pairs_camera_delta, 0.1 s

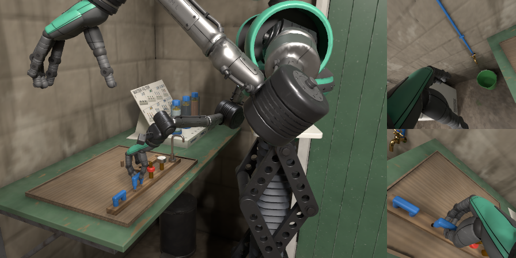R -193 158 1032, -1 96 29, -90 -13 41, 10, tips 15 33 124, 24 58 126, 6 59 125, -10 42 57, -22 41 52. L -205 -86 534, -1 95 30, 100 3 -7, 96, tips 15 12 123, 21 -106 124, 4 -106 125, -13 -107 122, -28 -104 102. Base. Camera 542, 1 -95 -30

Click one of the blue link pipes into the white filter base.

R: position x=+4 y=-45 z=+14 rotation rx=+0.1 ry=+0.0 rz=-0.1 grip=-10 thumb thumb_x=+3 thumb_y=+24 thumb_z=-9 index index_x=-3 index_y=-13 index_z=-6 middle middle_x=-1 middle_y=-11 middle_z=-6 ring ring_x=-1 ring_y=+2 ring_z=-1 little little_x=+1 little_y=-1 little_z=+0 | L: position x=+0 y=+0 z=+0 | base forward=+0 left=+0 turn_left=+0.0
